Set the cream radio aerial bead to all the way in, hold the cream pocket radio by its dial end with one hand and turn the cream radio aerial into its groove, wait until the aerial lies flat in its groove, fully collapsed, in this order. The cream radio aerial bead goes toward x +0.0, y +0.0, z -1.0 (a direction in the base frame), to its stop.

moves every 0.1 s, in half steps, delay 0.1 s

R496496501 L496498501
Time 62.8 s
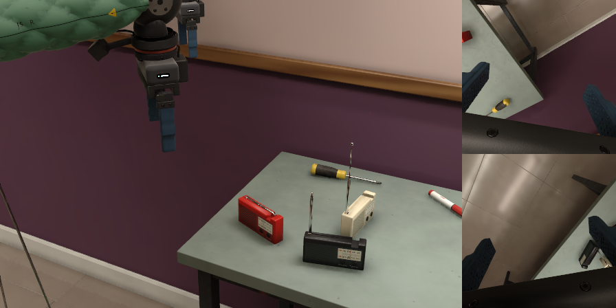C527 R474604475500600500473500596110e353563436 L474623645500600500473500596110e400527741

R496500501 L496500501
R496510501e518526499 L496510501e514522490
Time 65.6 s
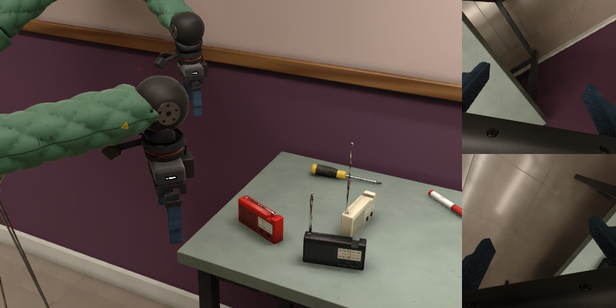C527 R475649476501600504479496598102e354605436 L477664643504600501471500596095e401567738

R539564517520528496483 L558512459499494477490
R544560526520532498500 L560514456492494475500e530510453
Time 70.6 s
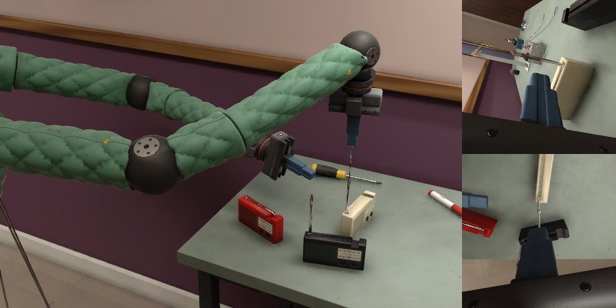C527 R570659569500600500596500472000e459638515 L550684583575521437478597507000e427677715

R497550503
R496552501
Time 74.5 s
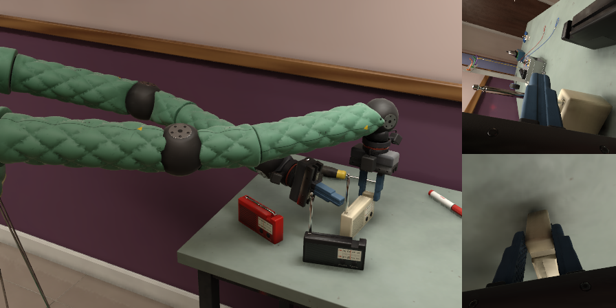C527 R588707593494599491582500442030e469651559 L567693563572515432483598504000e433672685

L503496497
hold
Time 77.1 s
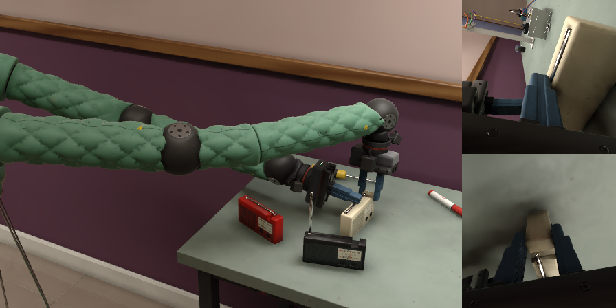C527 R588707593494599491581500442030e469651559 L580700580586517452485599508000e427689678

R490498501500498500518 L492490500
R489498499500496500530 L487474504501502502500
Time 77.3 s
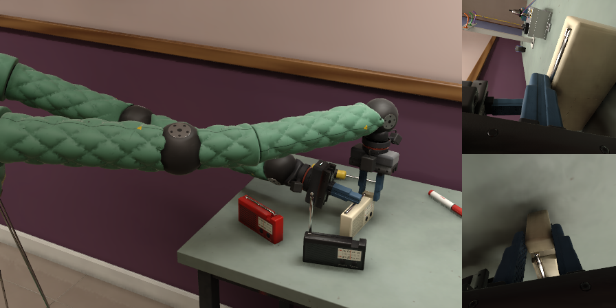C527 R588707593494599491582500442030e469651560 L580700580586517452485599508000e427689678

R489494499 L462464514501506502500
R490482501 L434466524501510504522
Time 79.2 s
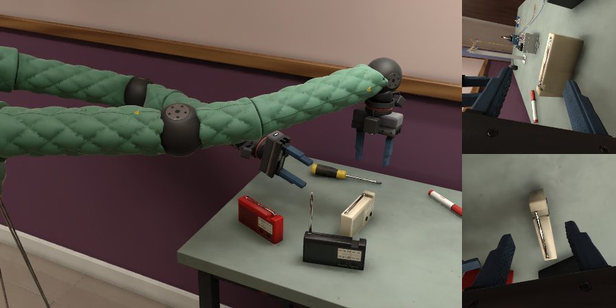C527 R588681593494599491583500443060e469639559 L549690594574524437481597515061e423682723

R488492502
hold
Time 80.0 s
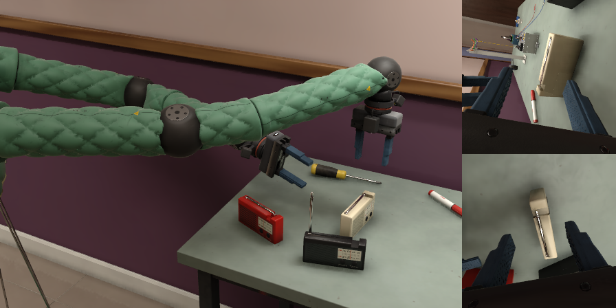C527 R587680593494599491583500444060e469639558 L549690594574524437481597515061e423682723

hold
hold
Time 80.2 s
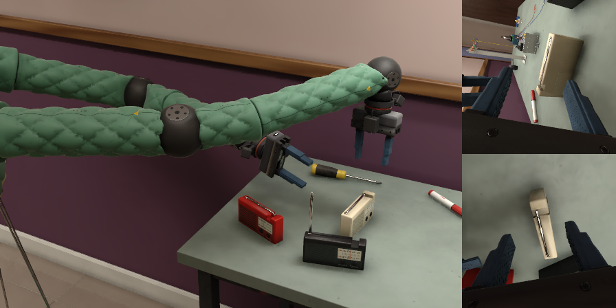C527 R587680593494599491583500444060e469639558 L549690594574524437481597515061e423682723

hold
hold
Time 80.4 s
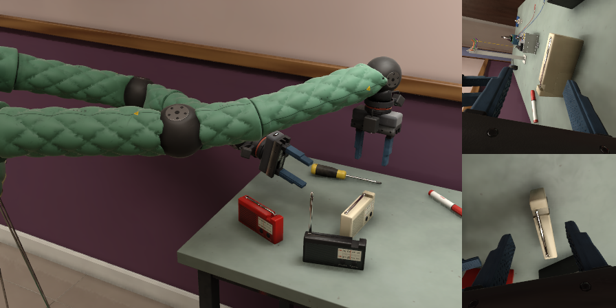C527 R587680593494599491583500444060e469639558 L549690594574524437481597515061e423682723

hold
hold
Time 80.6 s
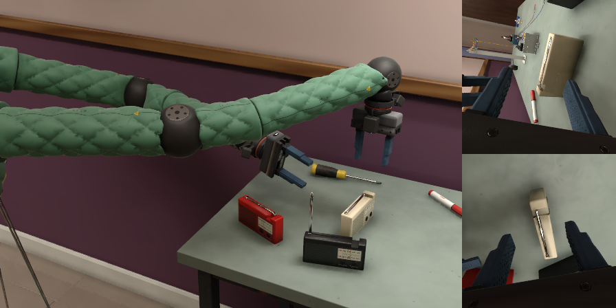C527 R587680593494599491583500444060e469639558 L549690594574524437481597515061e423682723

hold
hold
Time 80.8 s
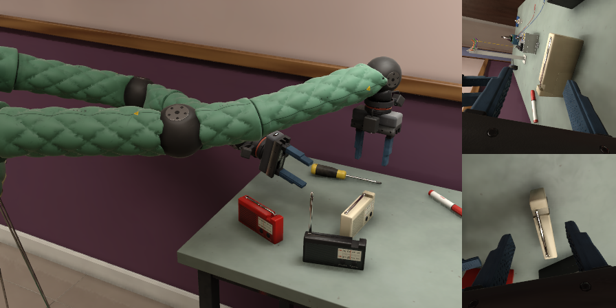C527 R587680593494599491583500444060e469639558 L549690594574524437481597515061e423682723

hold
hold
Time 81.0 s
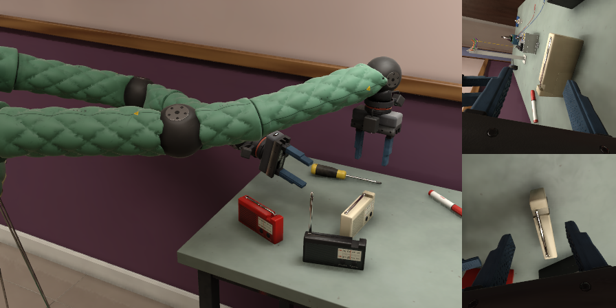C527 R587680593494599491583500444060e469639558 L549690594574524437481597515061e423682723

done
